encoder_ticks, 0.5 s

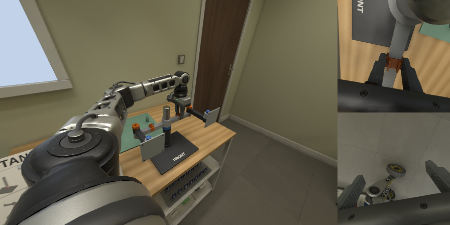R joints 90 134 -124 122 -110 62 -127, 100 -499 788, 0 0 -100, -87 -50 0, 110. L joints 79 70 -71 77 84 -97 7, 456 487 961, 1 1 -100, -2 100 1, 28. Torso joints 396. Base. Head 55 30. Camera 92 74 1295, 50 71 -50, 82 -57 0
3070,3573,639,3433,802,2750,598,110,2949,2847,1236,2926,3006,945,2127,28,396,0,0,2048,2674,2389

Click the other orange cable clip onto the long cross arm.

3071,3573,638,3432,801,2749,599,110,2949,2845,1237,2918,3010,942,2124,43,397,0,0,2048,2674,2389
